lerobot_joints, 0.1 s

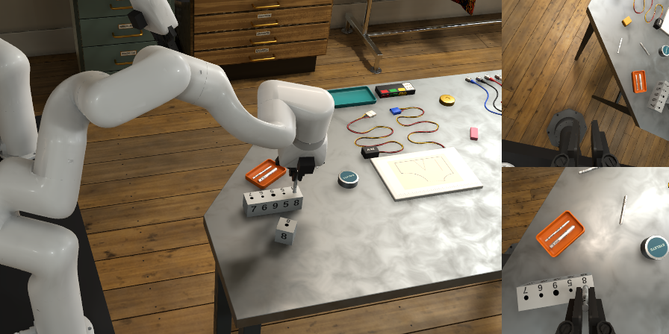R joints 53 31 -55 99 49 65 -94, 634 -181 110, 9 33 -94, 97 -26 0, 7. L joints 151 41 -144 133 31 65 17, 436 193 257, 33 -11 -94, 34 -91 23, 14. Camera 37 -1312 1182, 30 70 -64, 93 -35 5
{"right_j1.pos": 53.3, "right_j2.pos": 30.6, "right_j3.pos": -55.1, "right_j4.pos": 98.5, "right_j5.pos": 49.4, "right_j6.pos": 65.2, "right_j7.pos": -94.3, "right_grip.pos": 7, "left_j1.pos": 150.8, "left_j2.pos": 41.3, "left_j3.pos": -143.6, "left_j4.pos": 132.6, "left_j5.pos": 31.5, "left_j6.pos": 64.7, "left_j7.pos": 17.1, "left_grip.pos": 16}

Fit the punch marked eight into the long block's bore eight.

{"right_j1.pos": 53.0, "right_j2.pos": 31.1, "right_j3.pos": -54.6, "right_j4.pos": 98.9, "right_j5.pos": 49.8, "right_j6.pos": 64.6, "right_j7.pos": -94.6, "right_grip.pos": 0, "left_j1.pos": 150.8, "left_j2.pos": 41.3, "left_j3.pos": -143.6, "left_j4.pos": 132.6, "left_j5.pos": 31.5, "left_j6.pos": 64.7, "left_j7.pos": 17.1, "left_grip.pos": 16}
